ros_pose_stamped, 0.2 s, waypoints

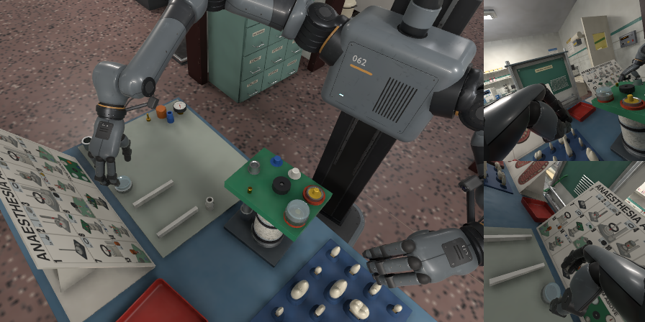R 645 -399 91, -1 1 -100, 90 43 0, 62, tips 17 7 123, 27 86 124, 6 86 124, -13 40 66. L 530 177 235, 23 -53 -82, -84 32 -44, 0, tips 15 -38 123, 24 -49 124, 6 -50 124, -13 -51 121. Base. Camera 849 101 723, -53 -35 -77, -62 78 7
right_pose: {position: {x: 0.6445, y: -0.3991, z: 0.0907}, orientation: {x: -0.534, y: -0.845, z: -0.001, w: 0.005}}
right_gripper: {position: 0.0618}
right_thumb: {thumb_x: 0.0166, thumb_y: 0.0075, thumb_z: 0.1234}
right_index: {index_x: 0.0271, index_y: 0.0859, index_z: 0.1242}
right_middle: {middle_x: 0.0056, middle_y: 0.0856, middle_z: 0.1241}
right_ring: {ring_x: -0.0131, ring_y: 0.0399, ring_z: 0.0664}
left_pose: {position: {x: 0.5298, y: 0.1769, z: 0.2353}, orientation: {x: 0.504, y: -0.810, z: 0.297, w: 0.044}}
left_gripper: {position: 0.0000}
left_thumb: {thumb_x: 0.0154, thumb_y: -0.0382, thumb_z: 0.1227}
left_index: {index_x: 0.0236, index_y: -0.0487, index_z: 0.1243}
left_middle: {middle_x: 0.0056, middle_y: -0.0501, middle_z: 0.1240}
left_ring: {ring_x: -0.0130, ring_y: -0.0515, ring_z: 0.1210}
base: {forward: 0.0000, left: 0.0000, turn_left: 0.000}

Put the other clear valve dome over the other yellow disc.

right_pose: {position: {x: 0.6464, y: -0.4060, z: 0.0855}, orientation: {x: -0.535, y: -0.845, z: 0.000, w: 0.003}}
right_gripper: {position: 0.0622}
right_thumb: {thumb_x: 0.0167, thumb_y: 0.0071, thumb_z: 0.1234}
right_index: {index_x: 0.0269, index_y: 0.0861, index_z: 0.1242}
right_middle: {middle_x: 0.0056, middle_y: 0.0857, middle_z: 0.1241}
right_ring: {ring_x: -0.0131, ring_y: 0.0399, ring_z: 0.0665}
left_pose: {position: {x: 0.5292, y: 0.1773, z: 0.2357}, orientation: {x: 0.504, y: -0.810, z: 0.297, w: 0.044}}
left_thumb: {thumb_x: 0.0158, thumb_y: -0.0412, thumb_z: 0.1224}
left_index: {index_x: 0.0236, index_y: -0.0517, index_z: 0.1243}
left_middle: {middle_x: 0.0056, middle_y: -0.0499, middle_z: 0.1233}
left_ring: {ring_x: -0.0135, ring_y: -0.0521, ring_z: 0.1211}
